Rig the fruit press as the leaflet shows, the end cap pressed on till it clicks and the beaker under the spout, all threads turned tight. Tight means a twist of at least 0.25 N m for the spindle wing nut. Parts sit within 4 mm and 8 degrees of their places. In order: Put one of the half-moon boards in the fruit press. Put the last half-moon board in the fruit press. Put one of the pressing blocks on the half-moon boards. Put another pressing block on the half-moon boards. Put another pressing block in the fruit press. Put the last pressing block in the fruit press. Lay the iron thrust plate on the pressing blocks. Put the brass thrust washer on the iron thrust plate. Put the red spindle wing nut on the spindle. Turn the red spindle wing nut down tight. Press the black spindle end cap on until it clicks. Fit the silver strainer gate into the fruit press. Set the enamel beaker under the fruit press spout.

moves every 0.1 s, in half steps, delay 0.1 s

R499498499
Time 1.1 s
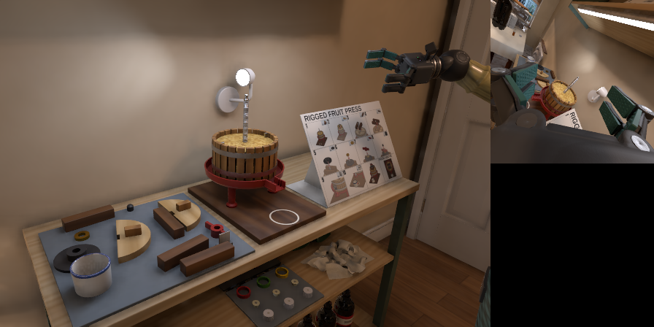C522 R584528496402507484482462591112e740576462

R501490499
R508478500
R513468501
R514462500500500500476
R513464501
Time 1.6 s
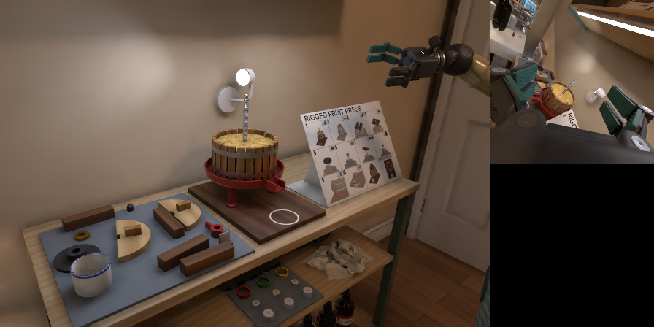C522 R586521497402507484482462591102e740575463

R510472501500500500465
R508476500
R506478500
R504484499
hold
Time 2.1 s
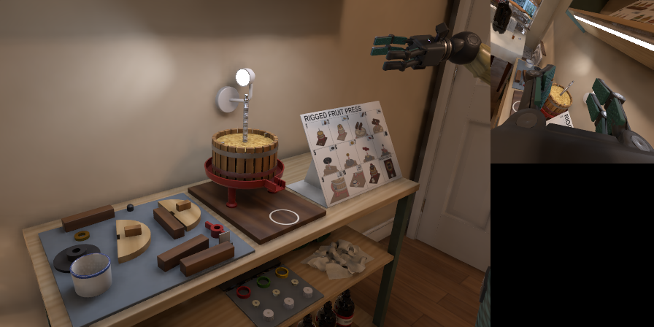C522 R589515497402507484483462591068e739574464

hold
hold
hold
R499498499
R497498497
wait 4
R496498499
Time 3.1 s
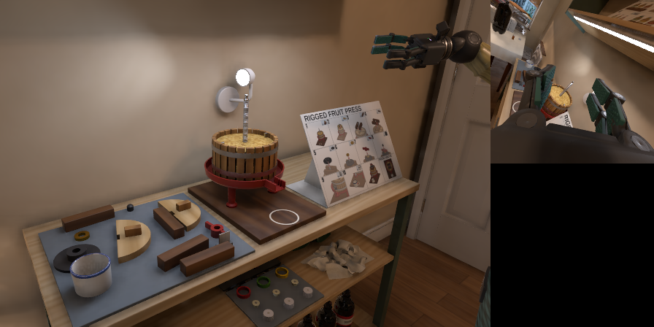C522 R589515497402507484482462591068e739574464

R493498499500498500500
R489498497
R484498496500498500500
R482496496497496500500
R477496494497494500500
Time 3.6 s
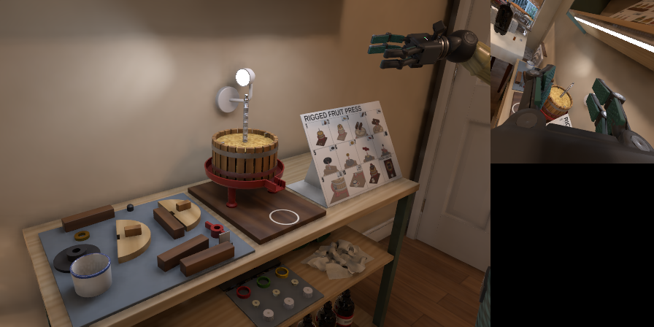C522 R585515497402507482480463591068e737572466

R473496493497494500500
R467496493497494500500
R465496493497494500500
R462496490497492500500
R459498490497492500500
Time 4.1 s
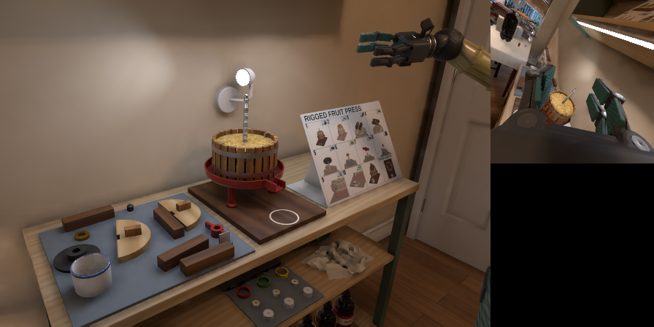C522 R577514495403506475474465590068e732566472

R455498492496492499500
R450498490494492500500
R448498487494492500500
R443498486494492497500
R441500486494492497500
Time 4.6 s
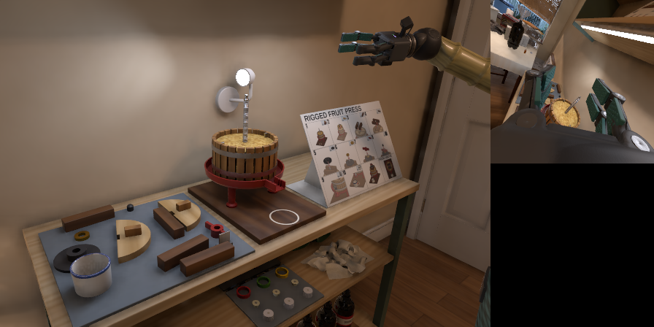C522 R563513492406506467467470589068e723557480

R438502486493490499500
R436504485493490499500
R432506483493492499500
R429506483492494497500
R428510482493494496500
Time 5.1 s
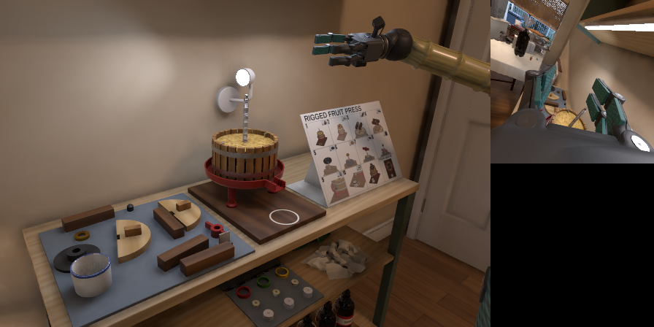C522 R545515488409505458458478588068e710546489

R425512482493494496500
R424514480493494496500
R422518479491494494500e438450523
R421520478491496494500
R419522476493496493500
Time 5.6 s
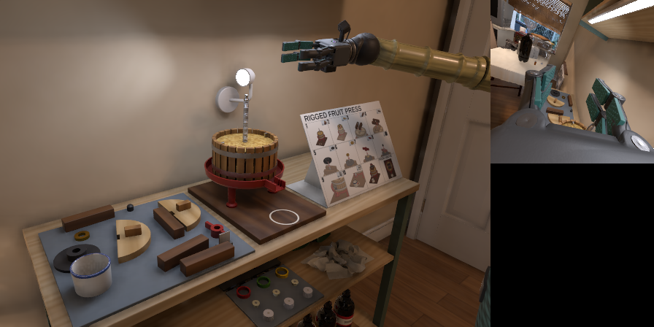C522 R524519483412506453452486587068e692533496

R419530476494498492500e427456517
R419532476494498492500e427454514
R419532473494500492500e424456512
R419536473494500492500e424460509
R421540472494500492500e421460506
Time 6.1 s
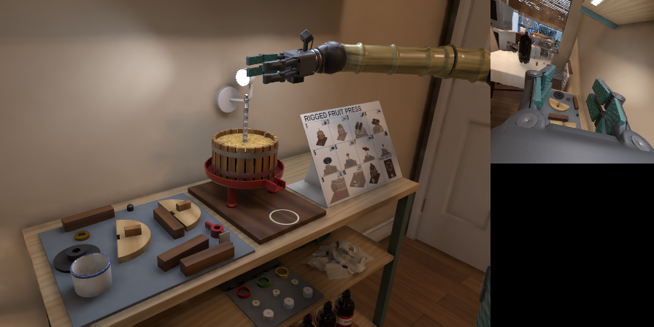C522 R501528477414511450449496586068e671522500

R422544473496502490500e418460503
R424546472497502489500e418462500
R424548472497502489500e415466497
R426550472500504489500e417466493
R429554469500504489500e417468490
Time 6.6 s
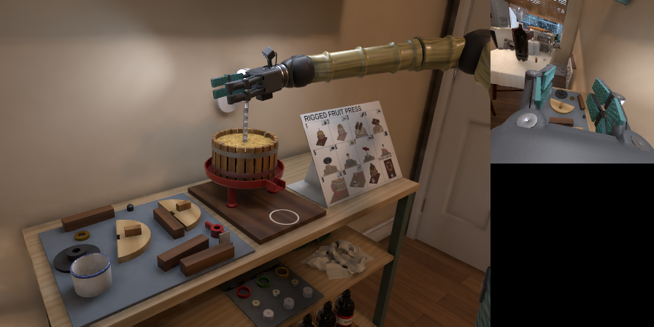C522 R480541470415518450450503587068e648512500

R433556471500504489500e418470489
R435558472501504487500e418472486
R438556472501504487500e419472482
R441556472503506489500e422474479
R445556473506506489500e424478478
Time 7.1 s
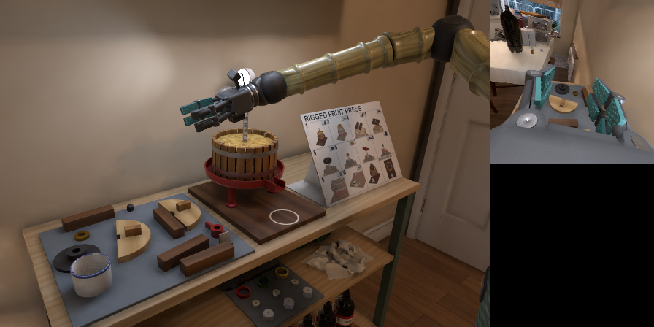C522 R462557462416528453454508588068e625504495

R449558475506504489500e428480476
R453558473506504489500e429482475
R455556475506506489500e431482473
R456554476506506489500e431484471
R460552475507504490500e433488471
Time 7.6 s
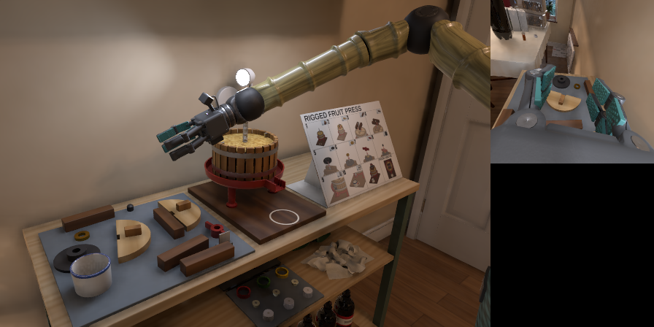C522 R449573455418539458458508590068e605500488

R465552479507504490500e439488471
R467548479506504491500e440490469
R470548479506504491500e443492469
R472544480508504491500e448494470
R474542483508504491500e450494470
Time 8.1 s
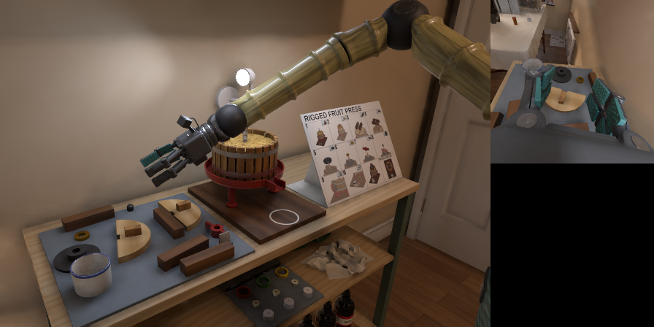C522 R440587450420548463462506592068e589498480

R477540483507504493500e453494470
R480536483507502493500
R482532485506502494500
R483530486506502494500e466500477
R486528489506502494500e467494473
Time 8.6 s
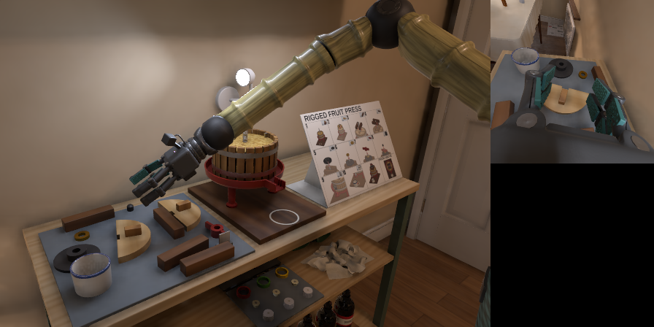C522 R434597446423555468464503593068e578497473

R486524489506502494500e472496477
R490520490504502496500e477500483
R491518492503502497500e480498483
R493516493504502499500e483500486
R494512494e486500489
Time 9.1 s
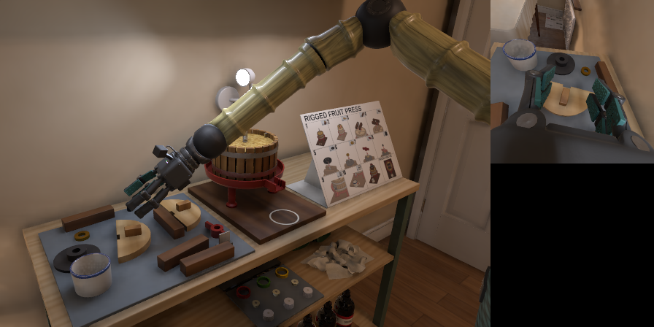C522 R431603443424558471465501594068e571497468

R496508496503500497500e490500493
R497504497e494500494
R499502499e497500497
Re499500499
hold
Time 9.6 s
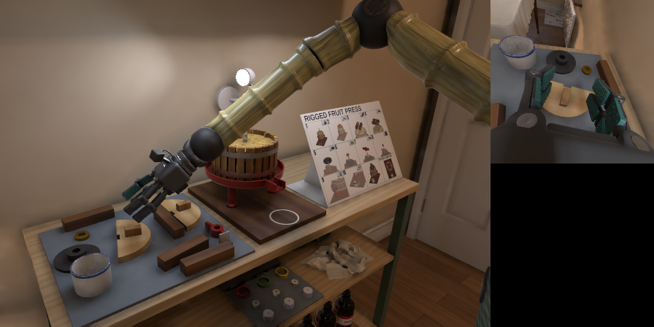C522 R431604443425560472465500594068e570497466

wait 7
R501500501
hold
hold
hold
R501514496500500500478
R501532496500502500466
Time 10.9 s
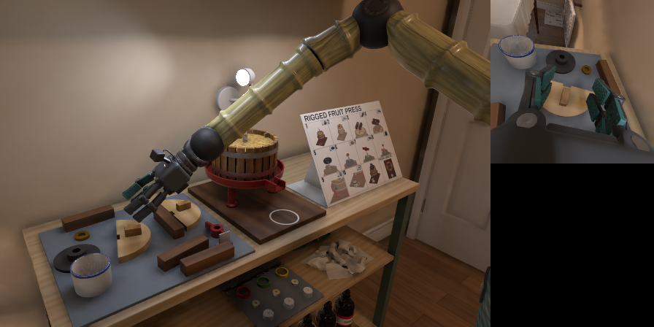C522 R431604443425560472465500594068e570498467

R497542497
R496542496
R493536493
R491530494
R494518500
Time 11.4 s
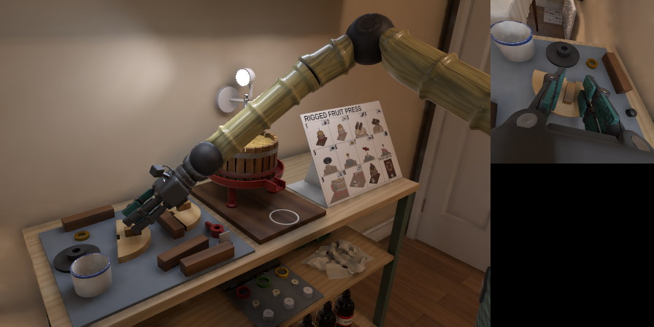C522 R430615441425560473466500594034e568509472

hold
hold
R501498499500500500475
hold
hold
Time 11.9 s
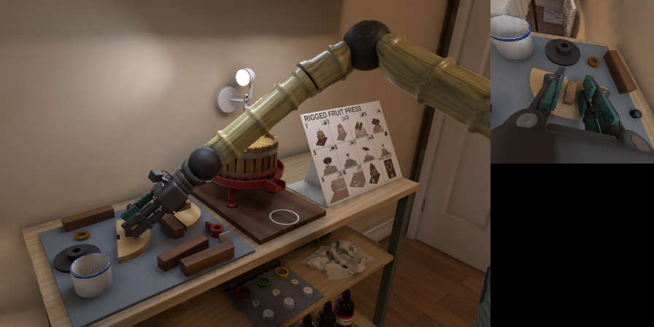C522 R429616441425560473466500594027e568510473

hold
hold
hold
R500480500
R500458500
R507430501500502500500
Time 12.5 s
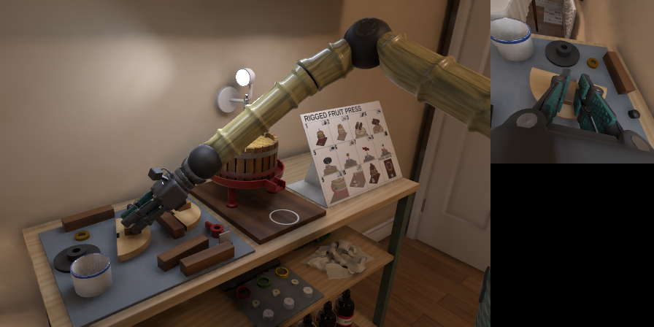C522 R429612442424560473466500594018e569506471

R517414503500506500500
R531408508500516500500
R542406511500526500500
R554412517500530500500
R562420520500532500500
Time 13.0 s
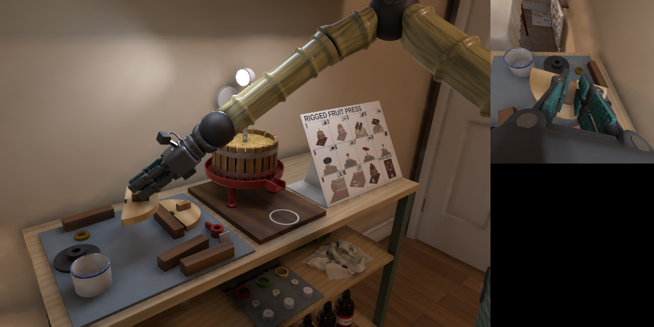C522 R439588444421560487484500599018e585491474

R569426524500534500500
R575432527500534500500
R578436527500532500500
R579440528500534500500
R579446534500534500500
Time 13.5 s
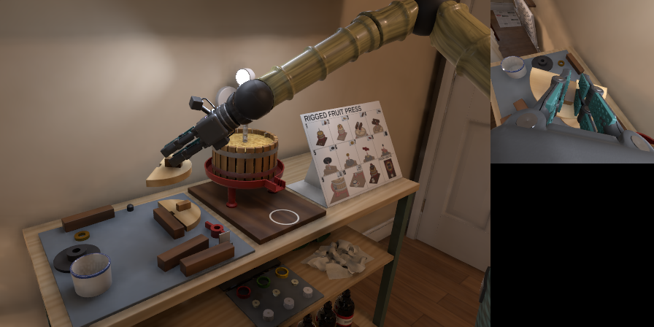C522 R460570452421559512515500599018e609488483

R582452539500534500500
R584454544500534500500
R584456549500536500500
R581462552499536499500
R578466558499536499500
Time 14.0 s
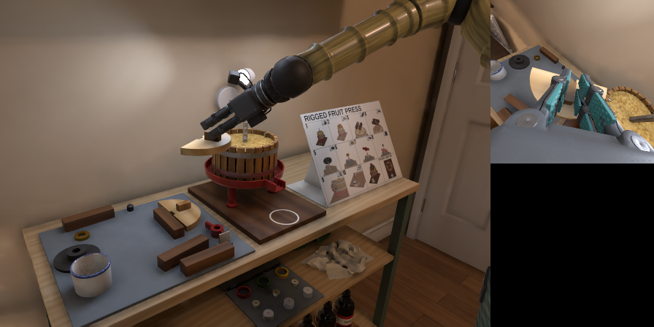C522 R483558464428559537546500589018e629482483

R577472565501536499500
R574478570501534499500
R570486578501534499500
R565496582500534500500
R554516579500530500500
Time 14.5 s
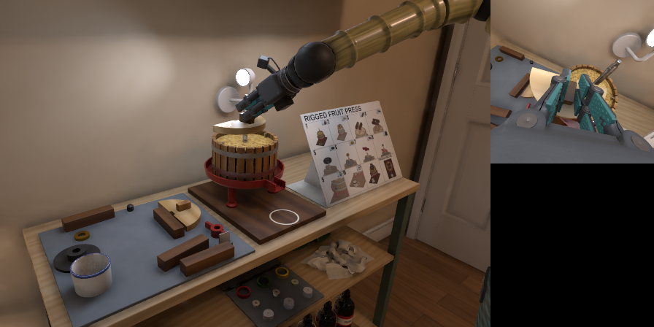C522 R503553484443560557571500570018e645481484

R543532568501524499500
R526540545501514499500
R511536523
R503522506500502500500
R500506500
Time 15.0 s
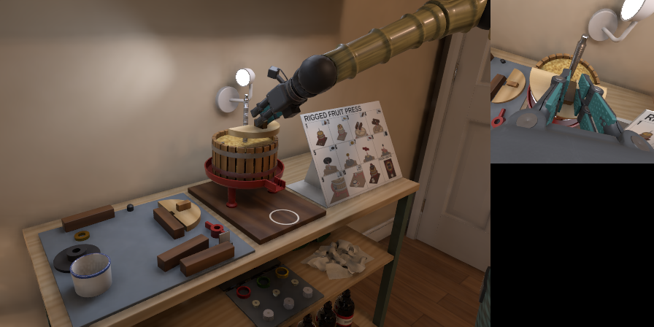C522 R509561495451560563579500562018e647485487

hold
hold
hold
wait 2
R493506504
R486516511
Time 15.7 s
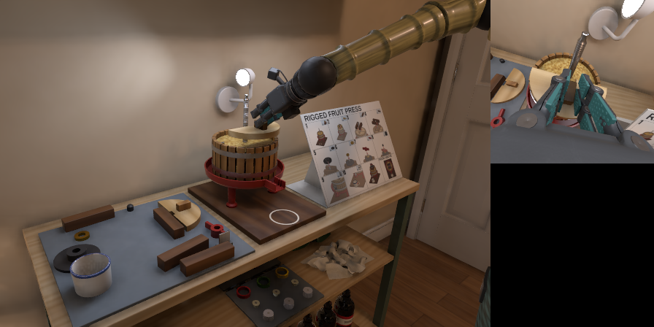C522 R509561495451560563579500561018e646485487

R482520513
R483520511
R490518507
R497518503
R500516500
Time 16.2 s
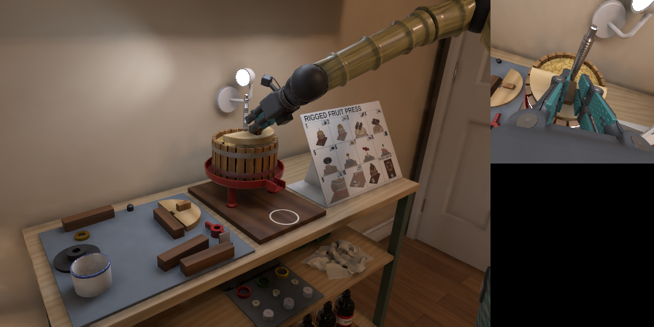C522 R505567498451560563579500561018e642488488

R500516500
R500518500
R501516499
R501508499
hold
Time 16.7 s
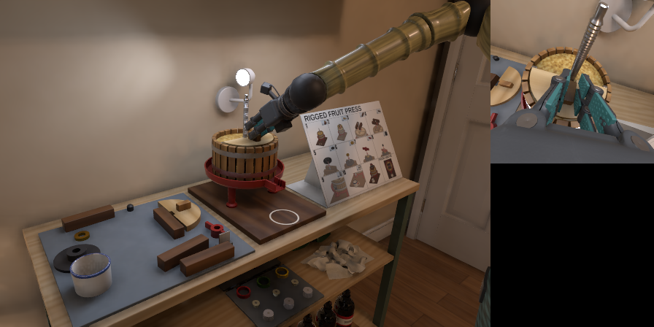C522 R505571498451560563579500562018e641489489

hold
R499504499500500500530
hold
R500502500
hold
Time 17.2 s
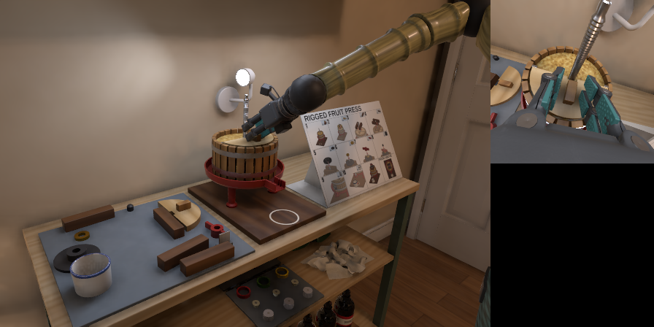C522 R505572498451560563579500562048e640490489

hold
hold
hold
R507482484
R513464470
R504446453500494492500
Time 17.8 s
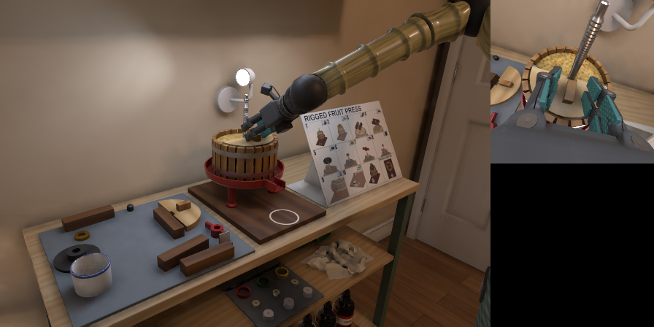C522 R506569496451560563579500561048e642487488

R486440443500488483505
R460452446500480472500
R438468455498472462506
R424490466497466458500
R416504473496460459503
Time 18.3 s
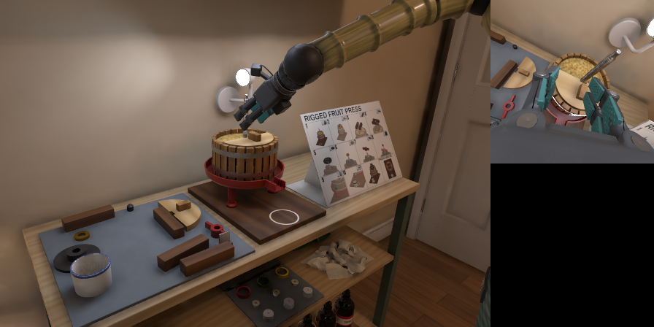C522 R497558483456571555564483575056e630474478

R416520479494458460500e414514493
R418532483494458460504e410530503
R424544489493456465500e414542507
R429552489491454466504e419552510
R438560492491452469500e422562513
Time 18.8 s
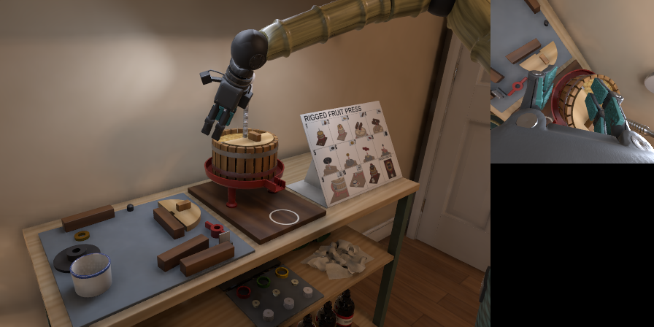C522 R475566478468588534521471594065e605483478

R442568496489450472500
R449576497487450473500
R456580496487450476500
R467582496484450479500
R475582497484450482500
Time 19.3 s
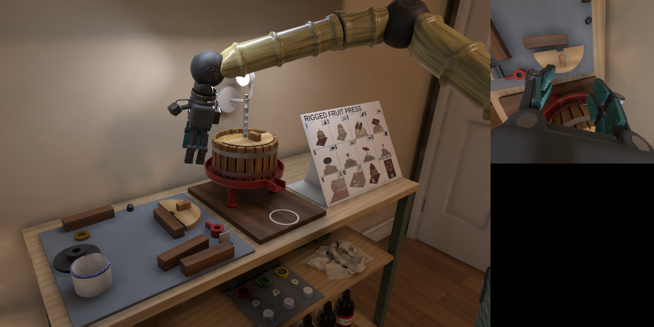C522 R461586477482598511469484594067e586504482

R483580500486456486500
R489576497487464487500
R494564497491476492500
R497548497496488499500
R500526500499496501500
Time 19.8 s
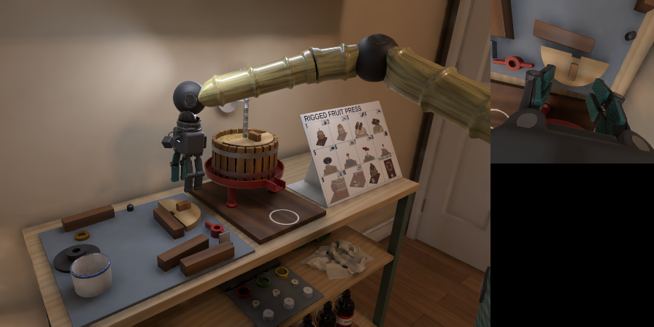C522 R457606476494600495439500579067e578521483

hold
R500500500500500500500
hold
hold
R500512497500500500479
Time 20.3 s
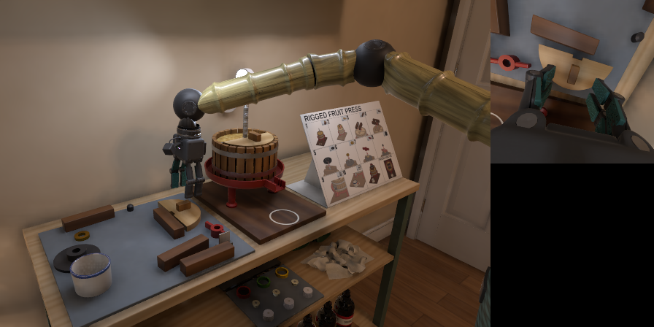C522 R457608477493600494438500578067e578521484

R497526497500500500467
R497536497
R497538497
R497534497
R499528499
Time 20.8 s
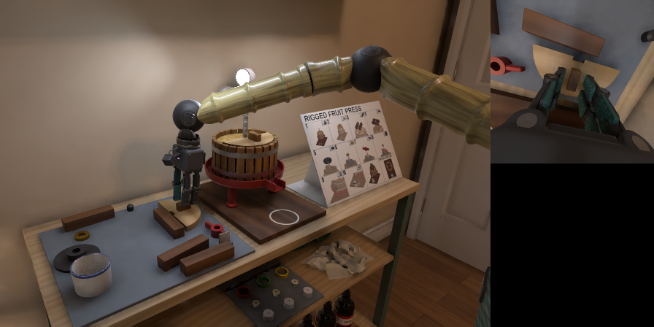C522 R456617476493600494438500578034e576526484

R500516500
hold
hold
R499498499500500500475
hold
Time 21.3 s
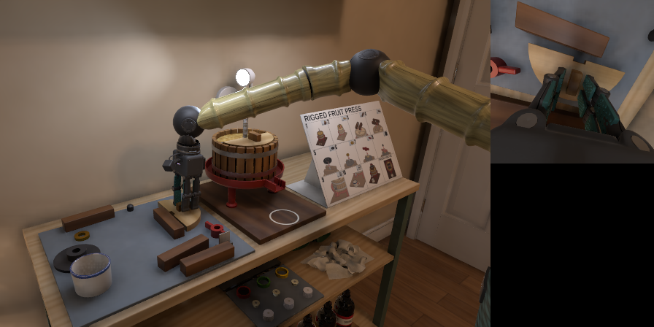C522 R456619476493600494438500578031e575527484

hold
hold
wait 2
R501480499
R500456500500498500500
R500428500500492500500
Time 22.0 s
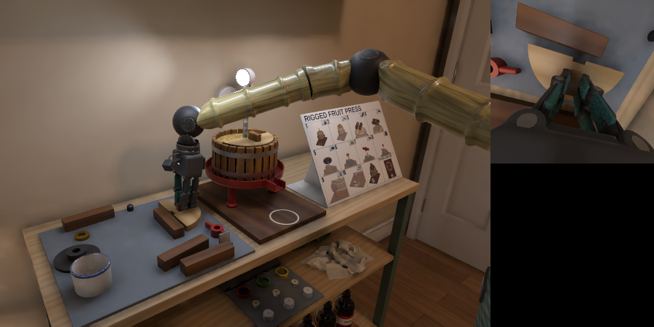C522 R456616476493600494437500578018e576525484

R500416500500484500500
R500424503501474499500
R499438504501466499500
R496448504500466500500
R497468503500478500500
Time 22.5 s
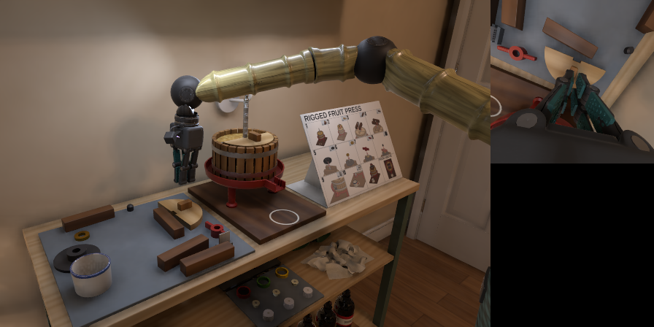C522 R456597477494600493422500562008e578519483

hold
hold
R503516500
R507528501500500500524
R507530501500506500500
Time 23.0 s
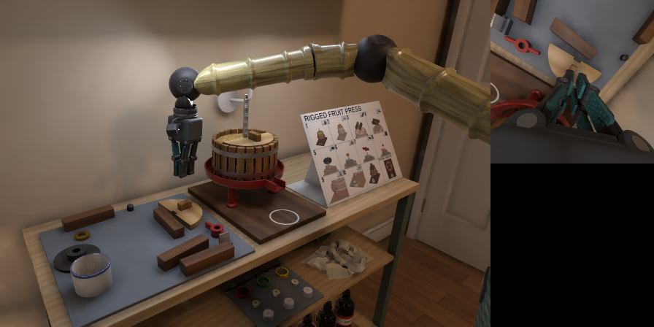C522 R456597477495600493418500557008e578520483

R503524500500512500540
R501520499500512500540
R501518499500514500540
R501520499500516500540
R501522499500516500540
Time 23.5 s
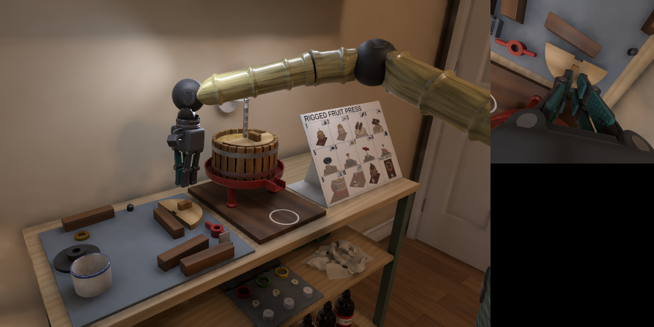C522 R457603477494600494425500566031e578521484

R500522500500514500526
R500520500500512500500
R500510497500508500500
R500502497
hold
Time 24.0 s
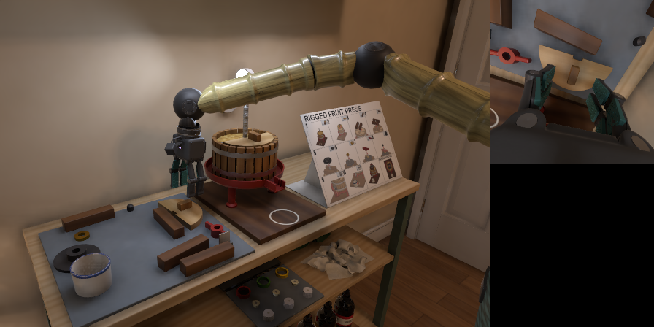C522 R457608477494600494432500574068e578522484

hold
hold
R500512500500500500478
R499526501500500500466
R497536500
R499538499
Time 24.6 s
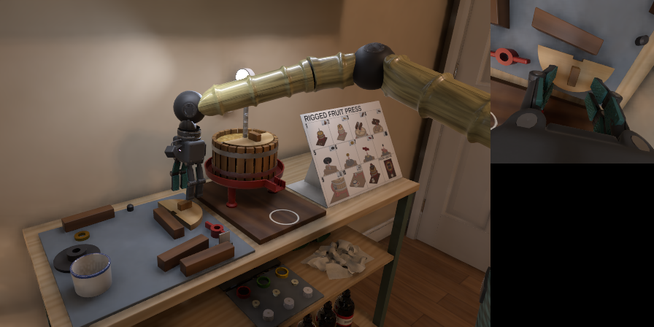C522 R457611477494600494432500574041e577525484

R501534499
R500528500
R500516500
hold
hold
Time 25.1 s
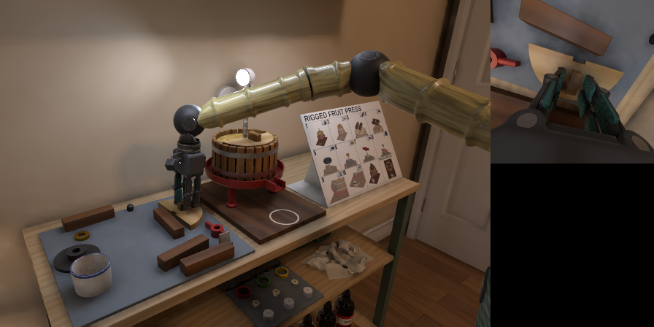C522 R457619477494600494432500574034e576528485

R500500500500500500475
hold
hold
hold
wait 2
R499480499
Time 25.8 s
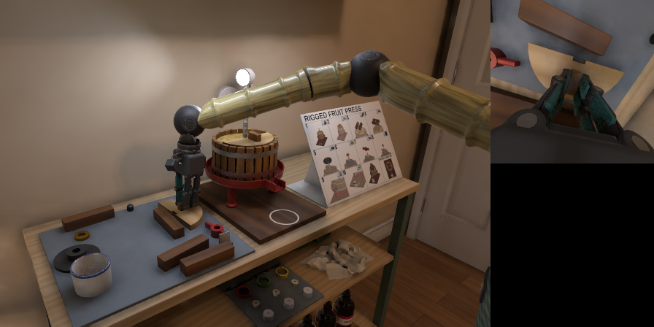C522 R457619477494600494432500574018e576528485

R499456499
R500430500500492500500
R500416500500484500500
R499422501500476500500
R497434503500468500500
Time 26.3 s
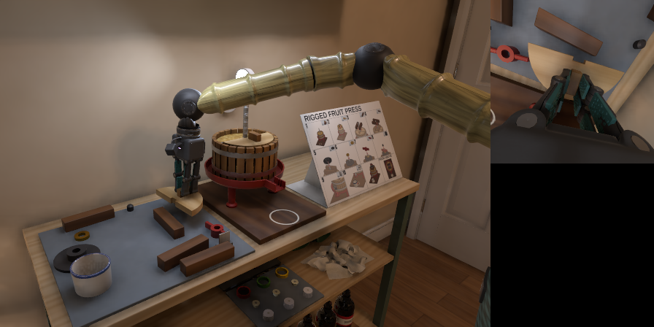C522 R457603477494600494426500568018e578521484

R497442506500464500500
R497444506500464500500
R497444506500466500500
R496442507500464500500
R496442510501464499500
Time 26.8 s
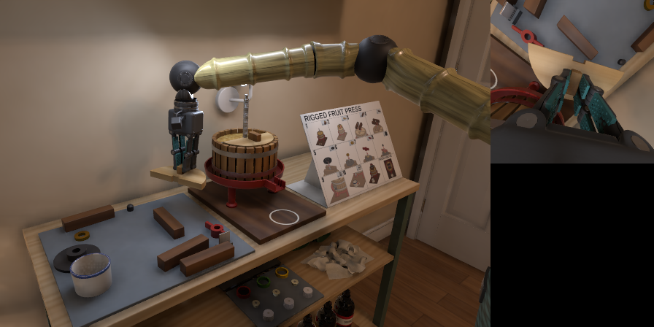C522 R456588479496600492408500539018e578518483

R494442511501464499500
R496446513500466500500
R497448517500466500500
R497448523500464500500
R497450525500464500500
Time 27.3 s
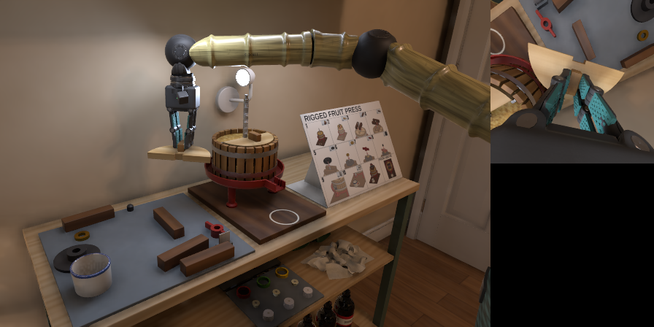C522 R455572484499600491400500506018e575515480

R500456531500464500500
R506460537501464499500
R514470542501466499500
R520476545500466500500
R526486545500466500500
